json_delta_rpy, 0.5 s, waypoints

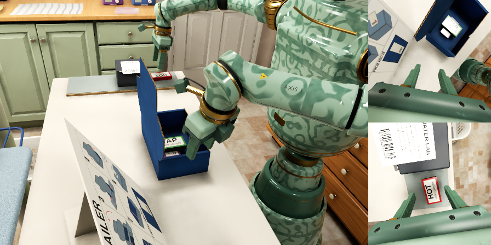R 449 -474 89, 14 0 -99, 2 -100 0, 73. L 523 204 179, 6 -27 -96, -91 -41 6, 46. Base. Camera 744 679 606, -29 -77 -57, -95 31 6

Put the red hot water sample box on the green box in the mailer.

{"right": {"position": {"x": -11.7, "y": -3.0, "z": -59.5}, "rotation": {"roll": -0.5, "pitch": 0.0, "yaw": 0.5}}, "left": {"position": {"x": 0.0, "y": 0.2, "z": -0.1}}, "base": {"forward": 0.0, "left": -0.1, "turn_left": 0.0}}
